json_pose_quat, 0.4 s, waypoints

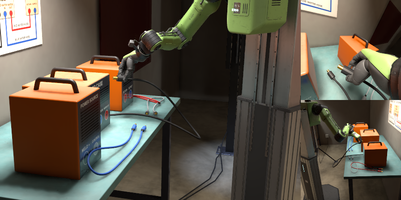R 328 -446 182, 30 -16 -94, -28 -96 7, 20, tips 15 28 124, 23 64 126, 5 63 125, -10 43 55. Base. Camera 1433 1016 588, -63 -73 -27, -76 65 1
{"arm": {"position": [0.328, -0.446, 0.182], "rotation": [0.059, 0.976, -0.133, 0.162], "gripper": 0.020, "thumb": [0.015, 0.028, 0.124], "index": [0.023, 0.064, 0.126], "middle": [0.005, 0.063, 0.125], "ring": [-0.010, 0.043, 0.055]}, "base": [0.000, 0.000, 0.000]}

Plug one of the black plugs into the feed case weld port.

{"arm": {"position": [0.330, -0.446, 0.181], "rotation": [0.058, 0.977, -0.132, 0.159], "gripper": 0.005, "thumb": [0.018, 0.064, 0.108], "index": [0.021, 0.042, 0.117], "middle": [0.005, 0.045, 0.116]}, "base": [0.001, 0.000, -0.002]}
